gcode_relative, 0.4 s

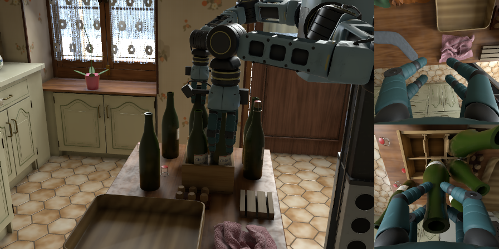R 448 -155 311, 3 1 -100, -10 100 0, 12, tips 19 -14 130, 19 14 131, -19 6 129, -19 -6 129. L 308 437 393, 0 0 -100, -3 -100 0, 33, tips 18 24 131, 19 -24 131, -19 -25 131, -19 25 131. Base. Camera 248 1240 724, 16 -93 -34, -98 -18 1

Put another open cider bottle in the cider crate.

T1 G91 G1 X0.2 Y-0.5 Z-43.5 A0.0 B0.0 C0.0 S0.0
T1 M100 (thumb) 1.4 -1.2 1.1
T1 M100 (index) -2.0 1.9 3.0
T1 M100 (middle) -3.0 -4.8 -5.9
T1 M100 (ring) -3.0 5.0 -5.0
T2 G91 G1 X0.0 Y0.0 Z0.0 A0.0 B0.0 C0.0 S32.3
